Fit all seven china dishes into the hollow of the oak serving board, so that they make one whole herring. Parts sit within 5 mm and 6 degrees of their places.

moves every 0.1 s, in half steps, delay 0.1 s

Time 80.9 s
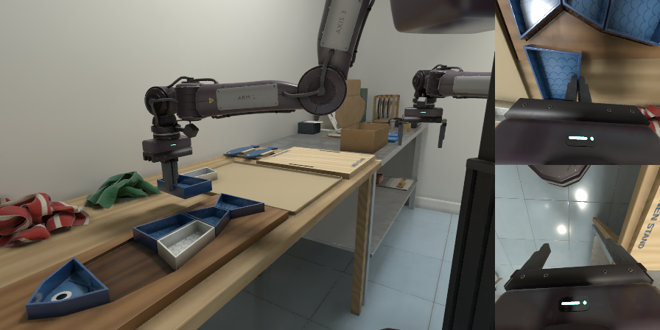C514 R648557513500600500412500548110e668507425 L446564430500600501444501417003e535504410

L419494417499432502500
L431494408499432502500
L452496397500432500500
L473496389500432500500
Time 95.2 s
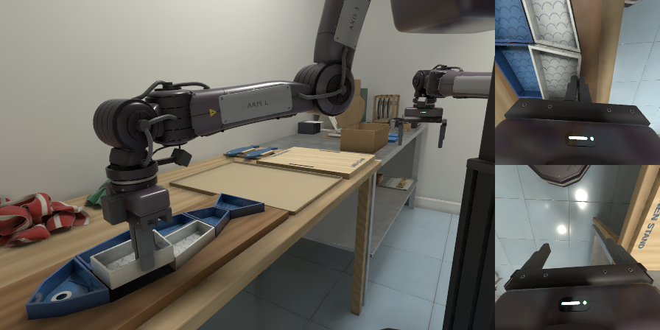C514 R649557513500600500412500548110e668507425 L460569356501600500571499430003e537505399

L503508499
L503508499
L503508499
L500508500
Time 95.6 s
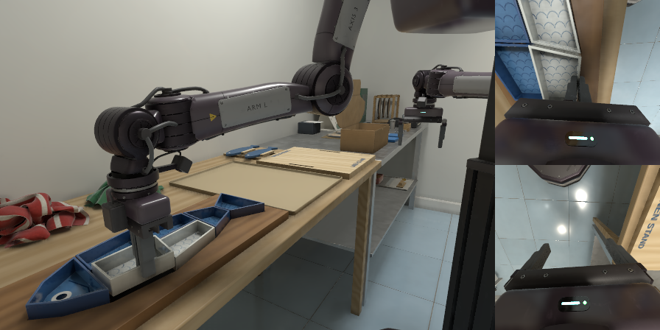C514 R649557513500600500412500548110e668507425 L460572356501600500571499430003e536505399

L501508498
L503508499
L503508499
L501506498
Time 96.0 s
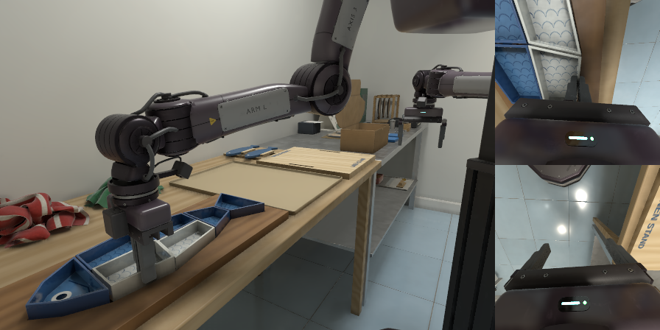C514 R648557513500600500412500548110e668507425 L460575356501600500571499430003e535504400

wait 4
L503500499500500500519
hold
hold
hold
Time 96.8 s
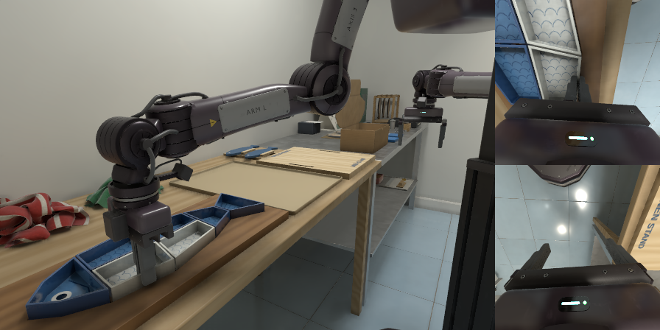C514 R649557513500600500412500548110e668507425 L460575356501600500571500430009e535504400

hold
hold
L501492498
L501478498
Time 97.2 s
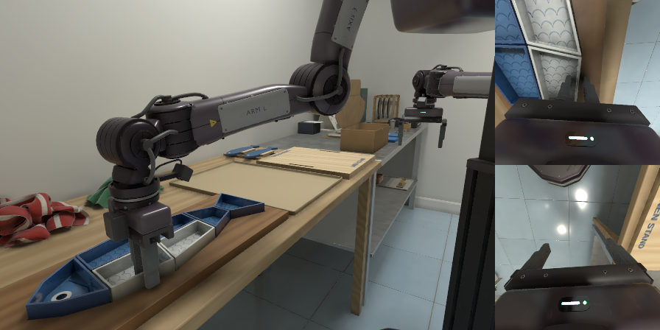C514 R649557513500600500412500548110e668507425 L460575356501600500571500430022e535504400

L503460499
L503442499
L501446498
L501470498
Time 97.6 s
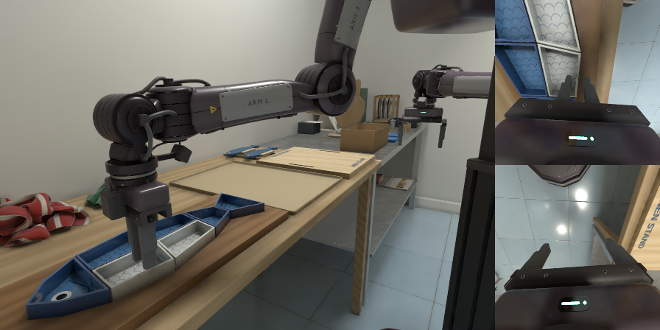C514 R649557513500600500412500548110e668507425 L460566356500600500571500430022e537505398

hold
Le509502501
L501498498500500500540
L505478499500500500540
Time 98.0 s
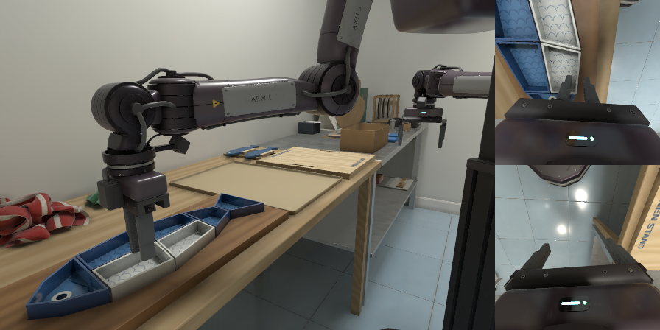C514 R648557513500600500412500548110e668507425 L460564356501600500571499430022e538505397

L503456499501500503540
L503462499501500503540
L501482498500500500540
L501494498500500500540
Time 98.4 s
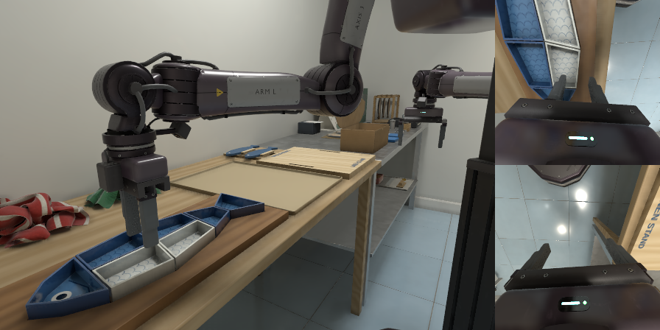C514 R649557513500600500412500548110e668507425 L460557356500600500571500430051e540505397

L501498498500500500540
L503500499500500500540
L503498499500500500526
hold
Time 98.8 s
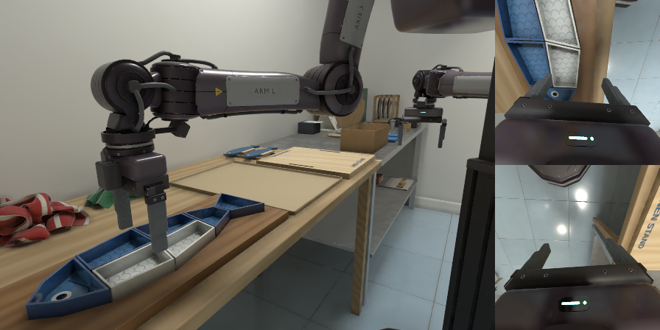C514 R648557513500600500412500548110e668507425 L460557356500600500571500430110e540505397

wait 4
L501500498
hold
hold
hold
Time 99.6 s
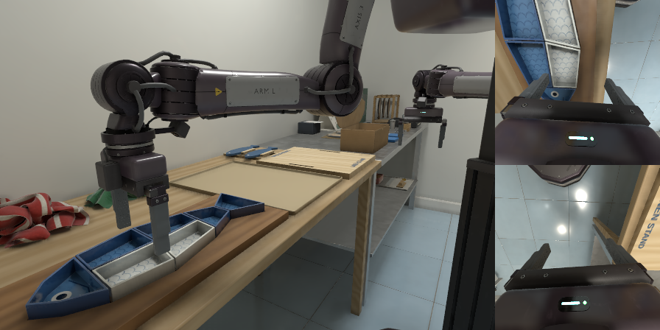C514 R649557513500600500412500548110e668507425 L460557356500600500571500430110e540505397

hold
hold
hold
hold
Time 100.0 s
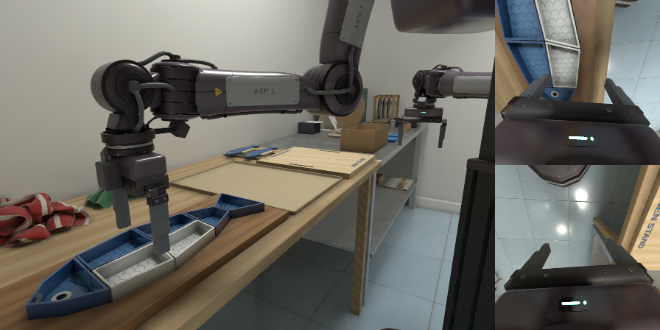C514 R649557513500600500412500548110e668507425 L460557356500600500571500430110e540505397

hold
hold
hold
hold
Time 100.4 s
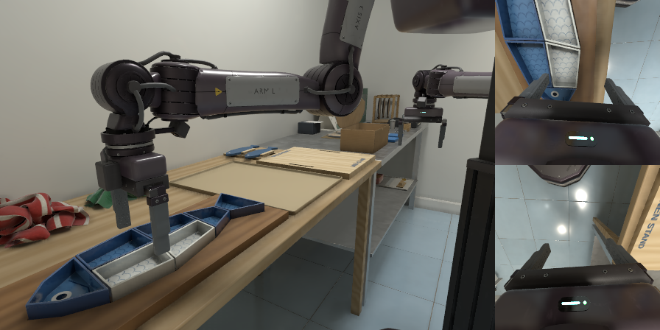C514 R649557513500600500412500548110e668507425 L460557356500600500571500430110e540505397

done
